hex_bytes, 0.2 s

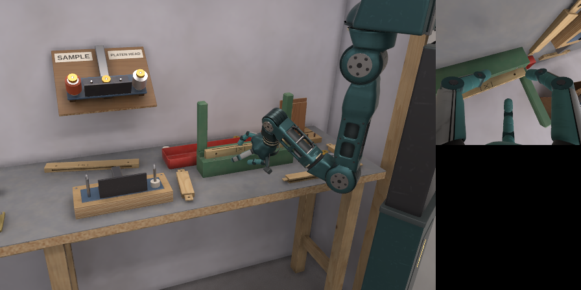R 103 622 1257, -60 59 54, -73 -68 -6, 71, tips 0 -44 152, 38 22 152, -38 22 152. Base. Camera 745, 1 42 91, 100 -2 0

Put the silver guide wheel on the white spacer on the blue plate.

6BC6957BF86271AA90839800800800800800800800800800800800800
